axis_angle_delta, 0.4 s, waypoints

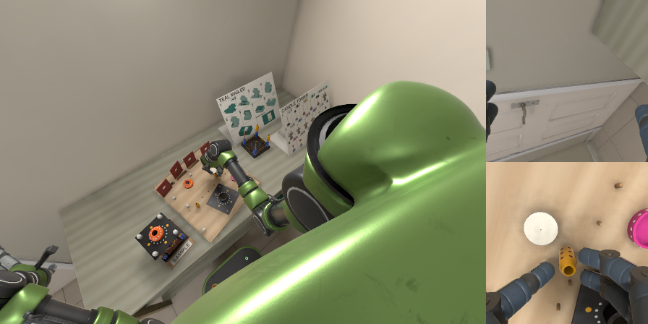R 545 -226 62, -5 -3 -100, -76 -64 6, 22, tips 0 -20 145, 12 19 147, -12 19 146. L 524 427 301, 80 37 -47, -43 -20 -88, 126, tips 0 75 145, 12 -74 147, -12 -74 147. Base. Head -40 57. Camera 87 -44 901, 42 -34 -84, -64 -77 0

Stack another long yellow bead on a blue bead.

right position: 0.0 0.0 -0.7; rotation: 0.08 -0.98 0.17 0.1; gripper: 1.8; thumb: 0.0 0.4 0.0; index: 0.0 -0.4 0.0; middle: 0.0 -0.3 0.0
left position: 0.0 0.0 0.0
base: 0.0 0.0 0.0
head: 0.1 -0.1
